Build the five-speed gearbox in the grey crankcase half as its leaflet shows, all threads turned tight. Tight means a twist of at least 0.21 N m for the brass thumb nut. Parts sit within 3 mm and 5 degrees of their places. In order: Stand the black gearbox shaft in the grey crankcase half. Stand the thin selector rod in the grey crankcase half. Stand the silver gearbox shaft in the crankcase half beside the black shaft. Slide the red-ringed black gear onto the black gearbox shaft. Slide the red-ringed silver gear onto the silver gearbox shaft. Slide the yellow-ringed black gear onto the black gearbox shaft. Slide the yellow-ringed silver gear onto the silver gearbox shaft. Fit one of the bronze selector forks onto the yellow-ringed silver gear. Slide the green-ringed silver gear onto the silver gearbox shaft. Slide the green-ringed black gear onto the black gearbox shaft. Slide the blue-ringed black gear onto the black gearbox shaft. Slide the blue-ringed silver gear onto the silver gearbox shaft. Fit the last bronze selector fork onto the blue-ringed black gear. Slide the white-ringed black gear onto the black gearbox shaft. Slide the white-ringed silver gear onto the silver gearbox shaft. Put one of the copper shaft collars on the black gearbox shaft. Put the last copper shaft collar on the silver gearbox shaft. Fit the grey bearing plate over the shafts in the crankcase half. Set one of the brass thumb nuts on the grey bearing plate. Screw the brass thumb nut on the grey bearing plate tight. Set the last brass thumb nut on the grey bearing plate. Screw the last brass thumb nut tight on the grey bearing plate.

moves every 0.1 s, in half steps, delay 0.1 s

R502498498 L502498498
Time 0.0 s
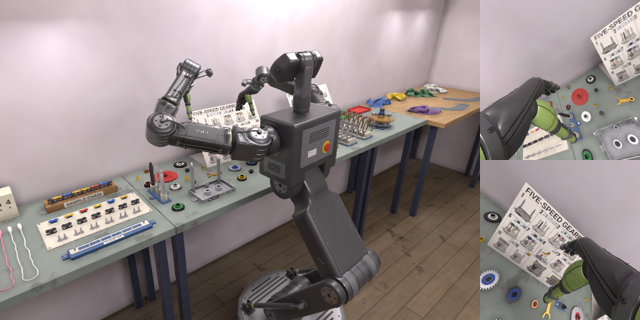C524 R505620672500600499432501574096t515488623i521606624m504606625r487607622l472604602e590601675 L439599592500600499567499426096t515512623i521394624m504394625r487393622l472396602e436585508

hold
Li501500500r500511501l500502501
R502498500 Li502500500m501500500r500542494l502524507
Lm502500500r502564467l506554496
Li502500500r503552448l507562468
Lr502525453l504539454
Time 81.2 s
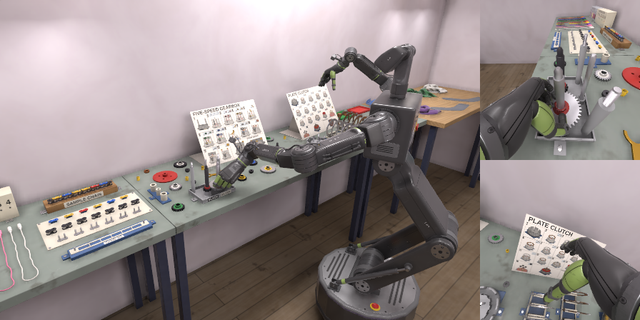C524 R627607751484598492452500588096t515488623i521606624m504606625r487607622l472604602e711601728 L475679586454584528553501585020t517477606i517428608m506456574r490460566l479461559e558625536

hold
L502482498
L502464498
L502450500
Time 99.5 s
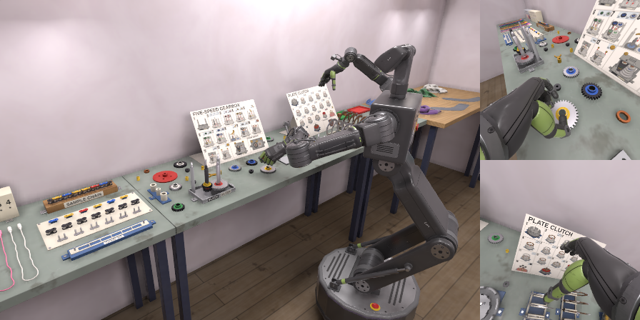C524 R627607751484598492452500588096t515488623i521606624m504606625r487607622l472604602e711601728 L534675637481588543591500541024t517480607i517426608m506456574r490460566l479461560e556627551

hold
L500518498
L502538498e504512506
L502544498
L502536498
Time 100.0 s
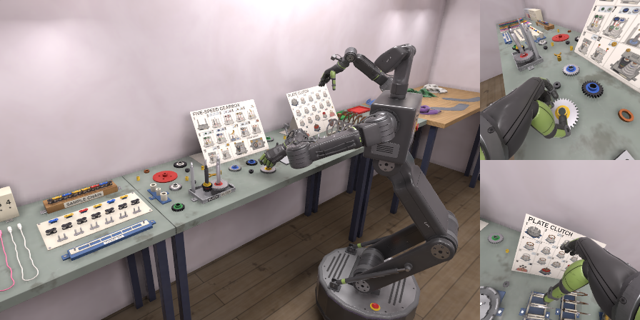C524 R627607751484598492452500588096t515488623i521606624m504606625r487607622l472604602e711601728 L534679637481588543591500541024t517480607i517426608m506456574r490460566l479461560e557628551

L502522498
hold
hold
hold
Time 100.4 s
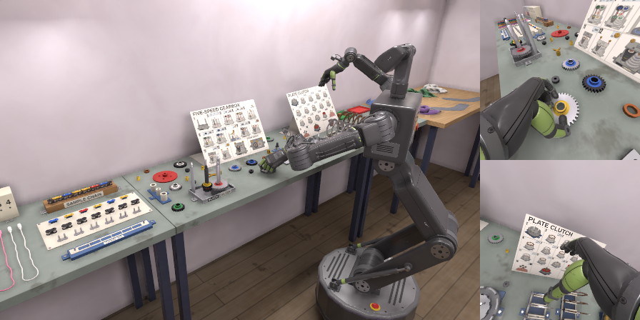C524 R627607751484598492452500588096t515488623i521606624m504606625r487607622l472604602e711601728 L535685637481588543591500541024t517480607i517426608m506456574r490460566l479461560e557631552

hold
L500500500t500495500i500505500
L502500502
L502500500i500505500
L500502498t500498499i500502499m500500499l500500499
L500508496t500499500i500501500m500501500l501500500
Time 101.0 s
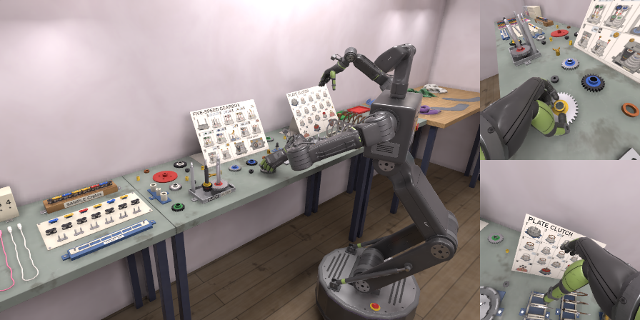C524 R627607751484598492452500588096t515488623i521606624m504606625r487607622l472604602e711601728 L535685638481588543591500541018t517476607i517431608m506456574r490460566l479461560e557631552

L502510498t500499499i500504499m500500499r500500499l500500499
L502508498t500494498i501508497m500500497r500500497l500500498
Lt500493498i501508497m500500497l501500497
Lt500499500i501503499m500500497r500500497
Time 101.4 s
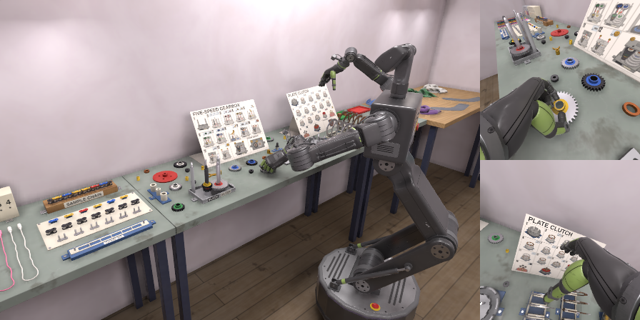C524 R627607751484598492452500588096t515488623i521606624m504606625r487607622l472604602e711601728 L535686638480588543591500541014t517474605i517434607m506456573r490460565l479461559e558632552

Lt500499501i501504500m500500497r500500497l501499497
Lt500495499i501507498m500500497r500500497
Lt500491498i501510496m500500497r500500497l500500498
Lt500491497m500500497r500500497l500500498
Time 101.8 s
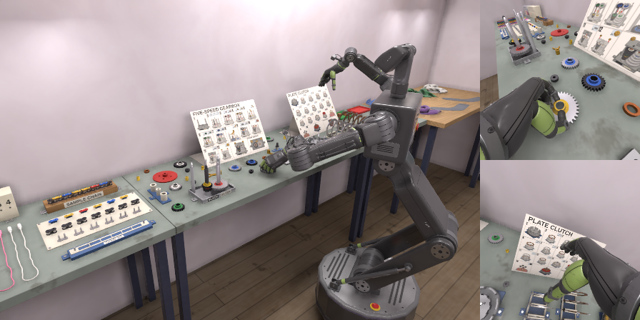C524 R627607751484598492452500588096t515488623i521606624m504606625r487607622l472604602e711601728 L535686638481588543591500541011t518472605i518436607m506456569r490460561l479460555e558632552

Lt500489496i502513495m500500497l500500498
Lm500500497r500499498l500499498
L502504496m500500497
L502500496
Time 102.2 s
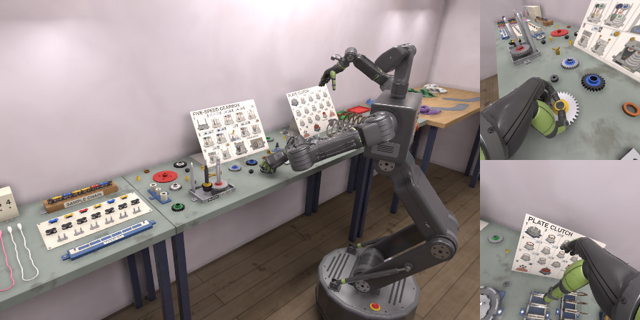C524 R627607751484598492452500588096t515488623i521606624m504606625r487607622l472604602e711601728 L535686638480588543591500541010t518471606i518436607m506456565r491460558l479460553e558632552

L502494496m500499498r499499499l500499499
L500482496
L500472498t499491496i502511495r499499499l500499499
L502466498t500490495i502512494r500499499
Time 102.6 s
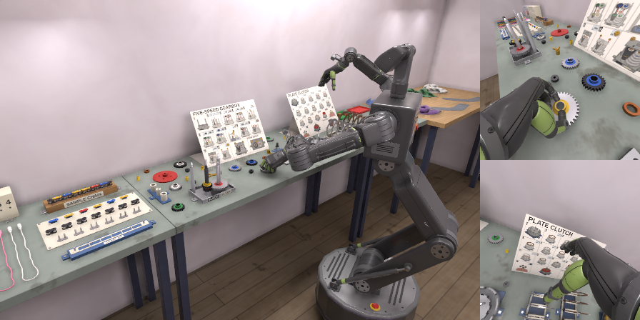C524 R626607751485598492452500588096t515488623i521606624m504606625r487607622l472604602e711601728 L535685637481588543591500541010t518471606i518436608m506456563r490459557l478459552e557631552

L502468498t501489494e494484502
L500478498r500498499e494484504
Le498494504
hold
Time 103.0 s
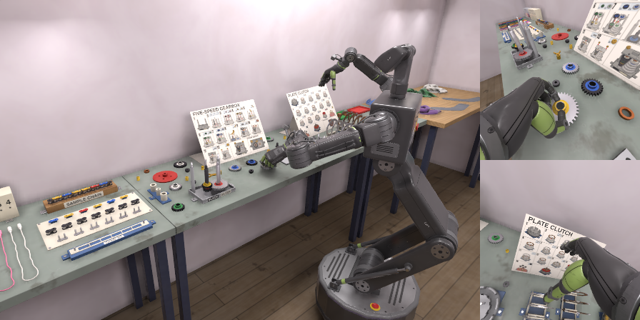C524 R627607751484598492452500588096t515488623i521606624m504606625r487607622l472604602e711601728 L535680637481588543591500541010t517471606i517436608m506455562r490458556l478458551e556628552

hold
hold
hold
L496476490500492500500
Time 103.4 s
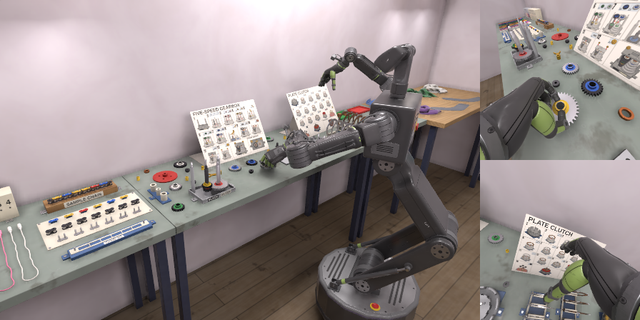C524 R627607751484598492452500588096t515488623i521606624m504606625r487607622l472604602e711601728 L535680638481588543591500541010t518471606i517436608m506455562r490457556l478458551e556628552

L487456483502486500500
L473436473502484500500
L462424464500484500500
L454418456500484500500e493458472
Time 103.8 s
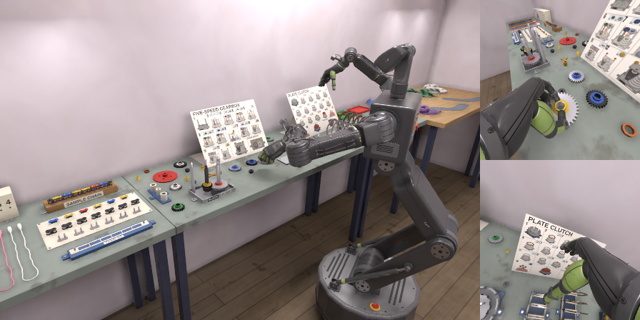C524 R627607751484598492452500588096t515488623i521606624m504606625r487607622l472604602e711601728 L530670634477588541587500549010t518471606i517436608m506455562r490457556l478458551e556626551

L450420452502486500500e495454468
L446424446502486500500e498458464
L442428445502488502500e502468464
L437434443500488502500e503466468
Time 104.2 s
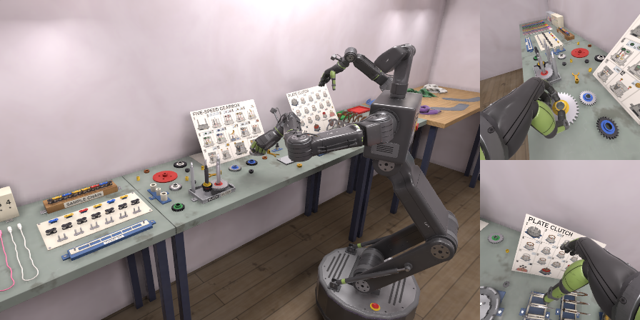C524 R627607751484598492452500588096t515488623i521606624m504606625r487607622l472604602e711601728 L519654623472588539581499558010t518471606i517436608m506455562r490457556l478458551e555617544

L437440441500486500500
L435444439502486500500
L431450437502486502500
L429460433500486502500
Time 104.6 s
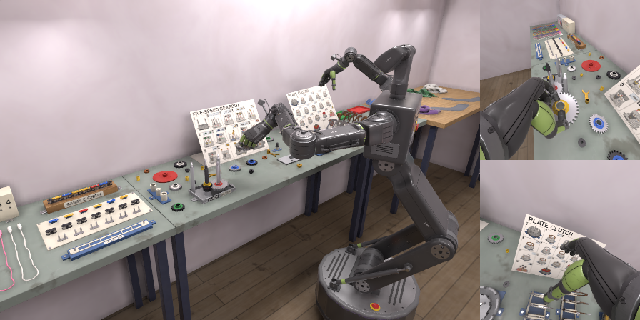C524 R627607751484598492452500588096t515488623i521606624m504606625r487607622l472604602e711601728 L504642611468587537575499566010t518471606i517436608m506455562r490457556l478458551e556611537

L427470433500486502500
L427482433502484502500e503490488
L427492431502482502500e502490492
L429506435500480502500e500496500
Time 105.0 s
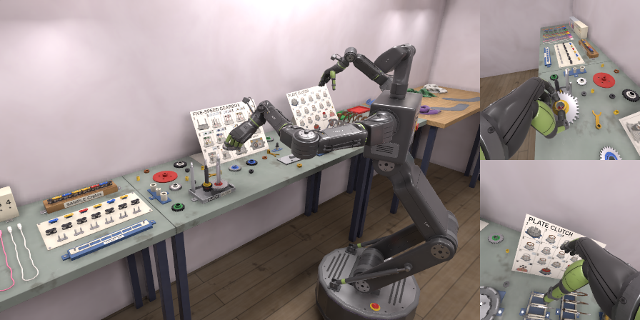C524 R627607751484598492452500588096t515488623i521606624m504606625r487607622l472604602e711601728 L487638597464587534567499574010t518471606i517436608m506455562r490457556l478458551e557609532

L437520441500480502500
L456524460502480502500
L475524475502482502500
L492514490500490502500
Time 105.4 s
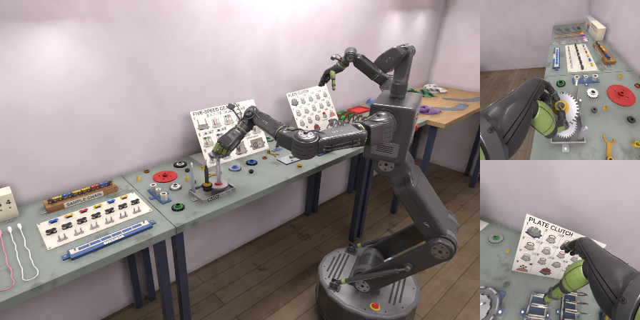C524 R626607751485598492452500588096t515488623i521606624m504606625r487607622l472604602e711601728 L476642587459587529557499582010t518471606i517436608m506455562r490457556l478458551e557609533

hold
hold
hold
hold
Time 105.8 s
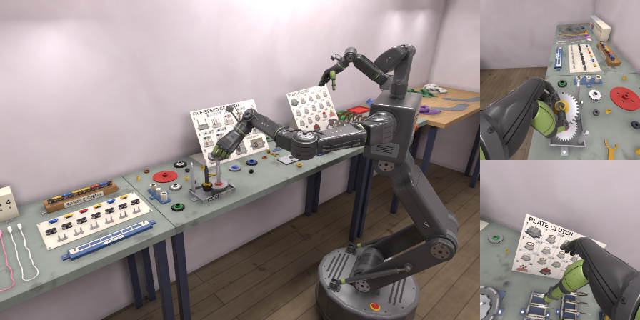C524 R627607751484598492452500588096t515488623i521606624m504606625r487607622l472604602e711601728 L474644585457586527553500585010t518471606i517436608m506455562r490457556l478458551e557610534

hold
hold
L504494500
L504494502
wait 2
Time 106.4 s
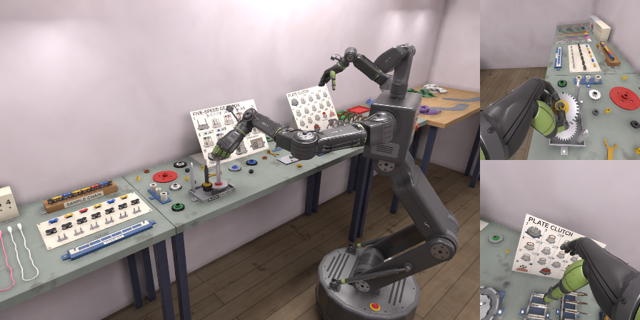C524 R627607751484598492452500588096t515488623i521606624m504606625r487607622l472604602e711601728 L474644586457586528554500584010t518471606i517436608m506455562r490457556l478458551e557610534

hold
L504508500500498502500
L504520504
L502526504500500502500
L502524500
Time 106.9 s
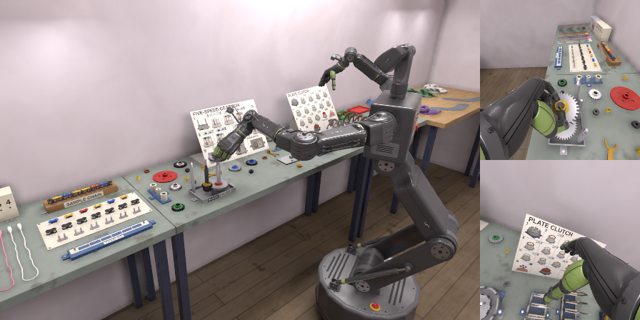C524 R627607751484598492452500588096t515488623i521606624m504606625r487607622l472604602e711601728 L474646586456586527553500585010t518471606i517436608m506455562r490457556l478458551e556611535

L502524498
L504522498
L504522498
L502520498
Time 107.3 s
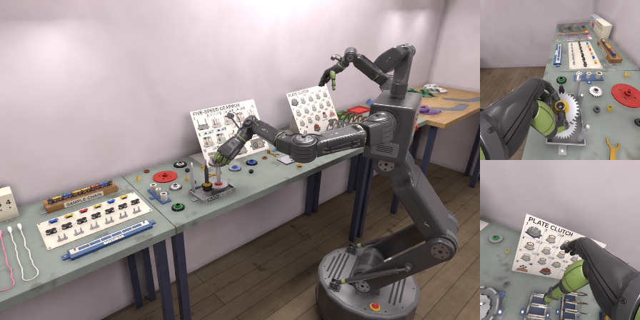C524 R627607751485598492452500588096t515488623i521606624m504606625r487607622l472604602e711601728 L474652587456586527553500585010t518471606i517436608m506455562r490457556l478458551e557614535

L502512498
hold
hold
hold
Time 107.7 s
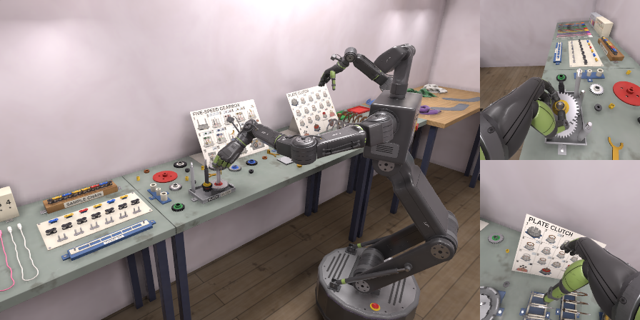C524 R626607751485598492452500588096t515488623i521606624m504606625r487607622l472604602e711601728 L474656587456586527553500585010t518471606i517436608m506455562r490457556l478458551e557615535

hold
L502494498
hold
L502494498
hold
Lt500489495i503513493
hold
L502506498
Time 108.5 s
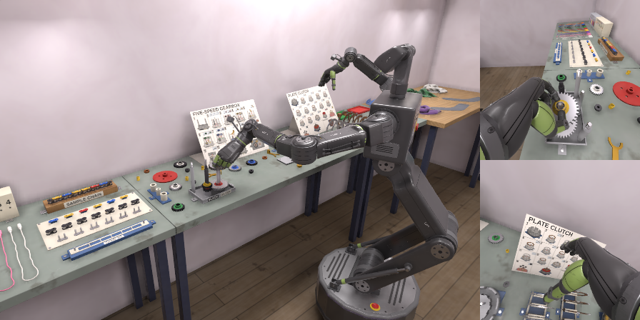C524 R627607751484598492452500588096t515488623i521606624m504606625r487607622l472604602e711601728 L474656587456586527553500585010t517471606i518436608m506455562r490457556l478458551e557615535

L502528498
L502550498e500512504
L502562500
L502556498
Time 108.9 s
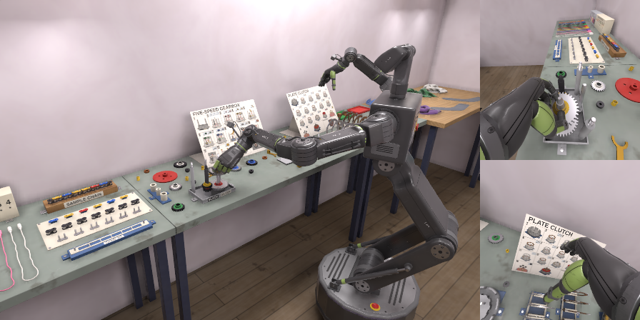C524 R627607751484598492452500588096t515488623i521606624m504606625r487607622l472604602e711601728 L474662586456586527553500585010t517471606i519436608m506455562r490457556l478458551e557617535

L502544498
L502528498500500502500
L502520500
L502512500
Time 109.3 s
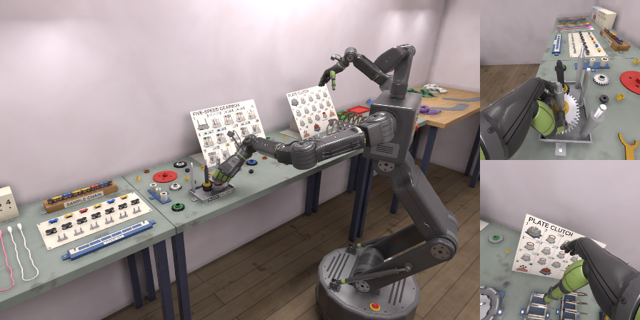C524 R627607751484598492452500588096t515488623i521606624m504606625r487607622l472604602e711601728 L474673587455585527553500585010t516471607i519436608m506455562r490457556l478458551e558621536

L502510498
hold
hold
hold
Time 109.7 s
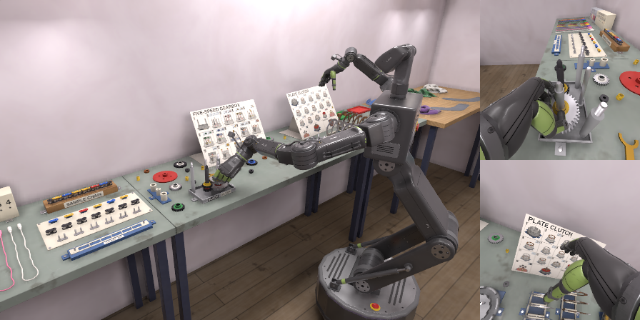C524 R627607751484598492452500588096t515488623i521606624m504606625r487607622l472604602e711601728 L474673587455585527553501585010t516471606i519436608m506455562r490457556l478458551e558622536

hold
L502506498t502489495
L502504498
L502500498
L502498498
L502498498502496498500
L502498498502492500500
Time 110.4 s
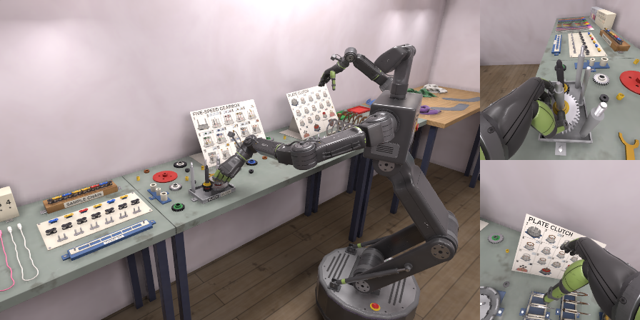C524 R627607751485598492452500588096t515488623i521606624m504606625r487607622l472604602e710601728 L474673587455585527553501585010t517471606i519436608m506455562r490457556l478458551e558622536

L502498500500490500500
L502498500500490500500
L502498498500498500500
L500498498500508500500t503489494
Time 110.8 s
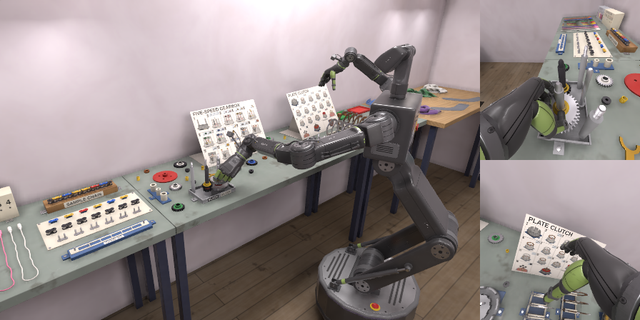C524 R627607751484598492452500588096t515488623i521606624m504606625r487607622l472604602e711601728 L475673587454585524547500588010t517471607i519436608m506455562r490457556l478458551e557622538

L500494498500512500500
L502494498500514500500
L502494498500514500500
L502494498500512500500
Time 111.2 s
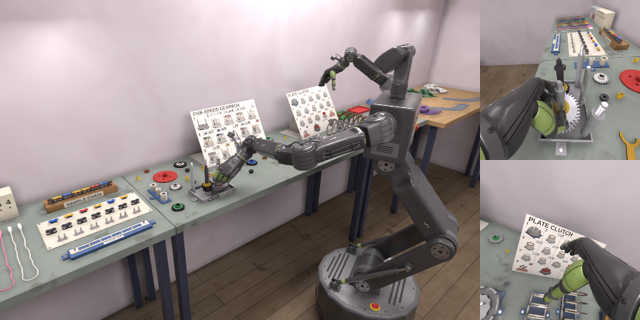C524 R627607751484598492452500588096t515488623i521606624m504606625r487607622l472604602e711601728 L474673586457585528555500583010t518471606i519436608m506455562r490457556l478458551e558622536

L502494500502504502500
L502496500502494502500
L502496500500490500500
L502496500500490500500
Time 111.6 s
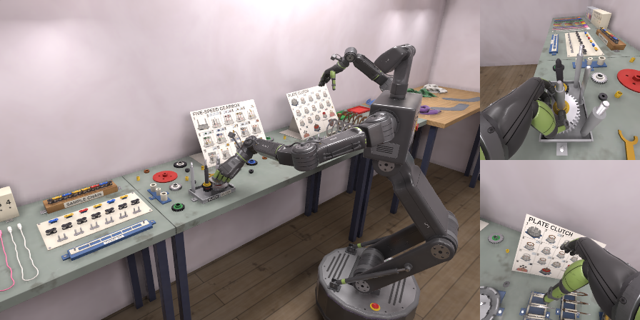C524 R627607751484598492452500588096t515488623i521606624m504606625r487607622l472604602e711601728 L474673586456585529556500583010t518471606i519436608m506455562r490457556l478458551e558622534

L502498500
L502502500
L502502500
L502502498
